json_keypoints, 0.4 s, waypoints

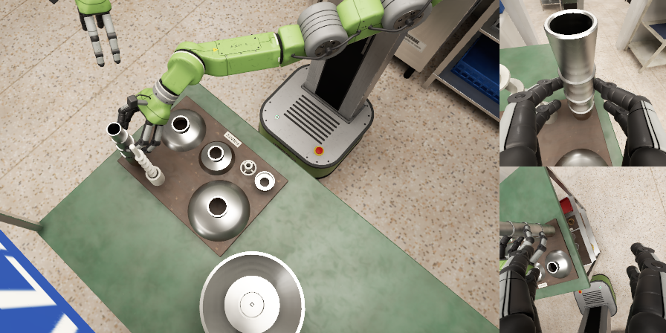R 631 -351 253, 33 15 -93, -33 -91 -26, 126, tips 18 -74 147, 18 74 147, -18 74 147, -18 -74 147. L 746 -173 144, 80 -17 -58, -22 -98 0, 34, tips 18 19 146, 18 -31 147, -18 -40 147, -18 40 147. Base. Camera 816 293 1033, -23 -20 -95, -67 74 1
{"right": {"points": [590.5, -368.6, 364.9, 654.5, -284.8, 272.1, 606.9, -417.6, 234.3], "thumb": [18.4, -73.9, 146.7], "index": [18.4, 73.7, 146.7], "middle": [-18.4, 73.7, 146.7], "ring": [-18.4, -73.7, 146.7]}, "left": {"points": [650.2, -152.4, 213.7, 739.9, -199.4, 144.0, 751.5, -146.9, 144.2], "thumb": [18.3, 19.2, 145.6], "index": [18.4, -30.5, 147.0], "middle": [-18.4, -39.8, 146.9], "ring": [-18.4, 39.7, 146.9]}, "base": [0.0, 0.0, 0.000]}

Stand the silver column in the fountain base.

{"right": {"points": [589.4, -368.3, 365.6, 653.4, -284.5, 272.8, 605.9, -417.4, 235.1], "index": [18.4, 73.6, 146.7], "middle": [-18.4, 73.6, 146.7]}, "left": {"points": [641.5, -150.8, 369.1, 735.4, -185.2, 300.0, 741.5, -146.8, 300.1], "thumb": [18.4, 5.0, 140.4], "index": [18.4, -11.9, 142.1], "middle": [-18.4, -40.1, 146.9], "ring": [-18.4, 40.0, 146.9]}, "base": [0.1, 0.1, 0.000]}
